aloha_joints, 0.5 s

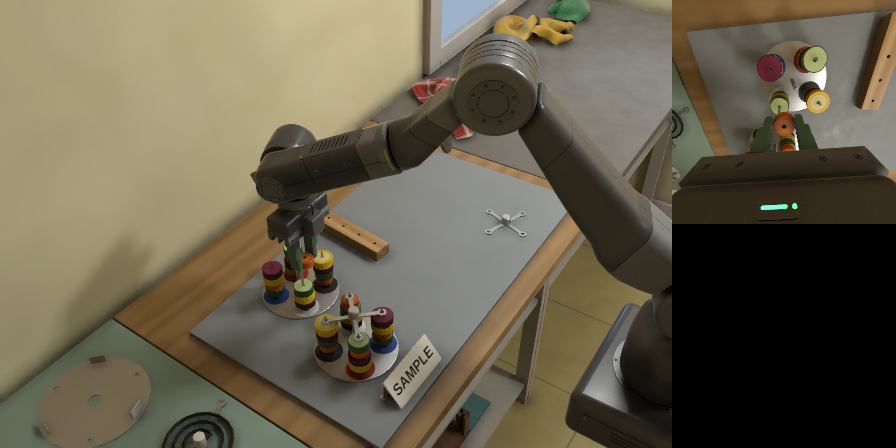R joints -22 51 61 0 68 22, 659 176 136, 0 -1 -100, 0 -100 1, 30. Torso joints 449. Base. Camera -3 862 983, 50 -59 -63, -79 -60 -6
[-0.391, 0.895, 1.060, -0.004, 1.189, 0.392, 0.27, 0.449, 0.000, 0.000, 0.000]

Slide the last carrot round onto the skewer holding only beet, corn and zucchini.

[-0.402, 0.917, 1.040, -0.001, 1.185, 0.402, 0.22, 0.449, 0.000, 0.000, 0.000]
